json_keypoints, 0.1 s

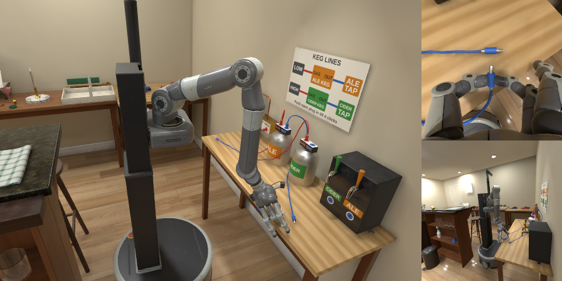R 484 -375 780, 53 -30 -79, -48 -87 0, 7, tips 0 -17 157, 30 94 177, 0 13 160, -30 94 177. Base. Camera -102 -1112 1610, 28 84 -47, 95 -30 4
{"arm": {"points": [420.7, -339.6, 874.9, 491.1, -363.1, 779.6, 477.8, -387.1, 779.6], "thumb": [0.0, -17.4, 156.8], "index": [30.3, 94.0, 176.6], "middle": [0.0, 13.4, 159.7], "ring": [-30.3, 93.9, 176.8]}, "base": [0.0, 0.0, 0.000]}

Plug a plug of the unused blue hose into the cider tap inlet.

{"arm": {"points": [413.1, -335.8, 858.2, 489.8, -367.1, 770.8, 480.1, -384.6, 770.9], "thumb": [0.0, 1.7, 145.2], "index": [30.3, 93.6, 176.9], "middle": [0.0, -17.6, 137.6], "ring": [-30.3, 94.1, 176.7]}}
